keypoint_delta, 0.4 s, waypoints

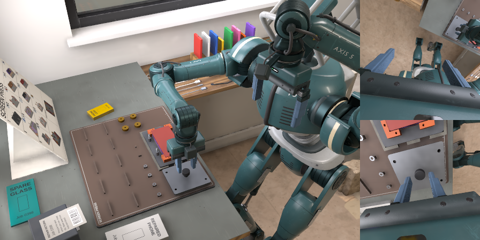R 5 867 814, 0 100 0, 92 0 40, 39. L 207 500 648, 0 100 0, -56 0 83, 110. Base. Camera 936, -1 64 77, 100 2 0

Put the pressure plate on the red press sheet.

R499525502500500499500500499 L500500500 B500500500
